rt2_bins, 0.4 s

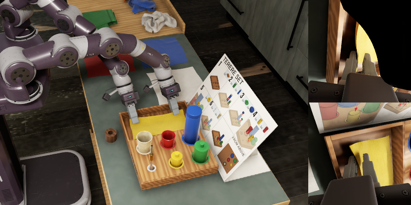R 635 -176 39, 19 -45 -87, 2 -88 47, 16. L 456 -185 37, 15 -57 -81, 1 -82 57, 16. Base. Camera 226 -1248 1158, 21 70 -68, 96 -26 2

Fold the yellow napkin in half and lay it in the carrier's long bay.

0 127 129 129 128 128 128 212 127 129 131 128 128 128 211 128 128 128
